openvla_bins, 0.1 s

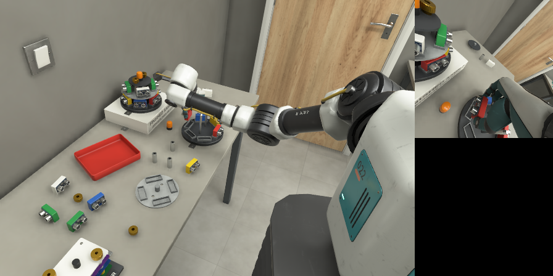R -73 -105 1159, -8 78 62, 28 -58 76, 29, tips 14 16 125, 15 73 125, 6 45 63, -10 43 56, -22 42 51. Base. Camera 737, 7 -78 -63

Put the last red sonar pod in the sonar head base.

128 133 133 128 131 130 36 128 128 128 128 128 128 128 128 128 128 128 128 128 128 128 128 128 128
